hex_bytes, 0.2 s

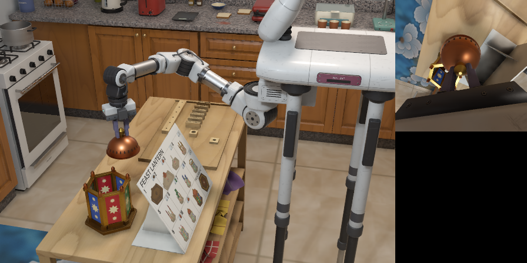R -290 890 1575, 1 100 0, 89 -1 45, 25. Base. Camera 1181, -1 49 87, 100 2 0

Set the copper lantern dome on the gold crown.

67D64777A8048147CDFF3800800800
